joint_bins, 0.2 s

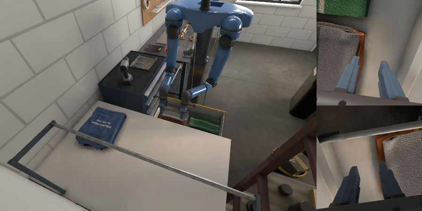R joints -15 2 99 -2 -90 -82, 481 -114 815, 20 3 -98, -97 -12 -20, 36. L joints -25 1 100 -6 -91 -59, 453 71 814, 19 2 -98, 97 12 19, 36. Torso joints 707. Base. Camera 1305 305 1902, -59 -33 -74, -47 88 -2

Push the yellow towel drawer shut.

128 128 139 127 118 128 107 128 128 139 128 118 127 108 128 128 128 128
